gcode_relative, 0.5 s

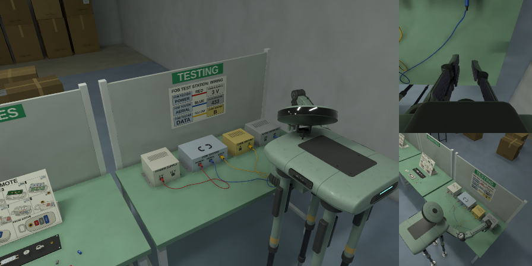R 590 -457 995, 1 1 -100, 1 -100 -1, 27. Base. Camera -576 972 1966, 75 -44 -50, -52 -86 -2

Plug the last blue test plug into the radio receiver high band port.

M2
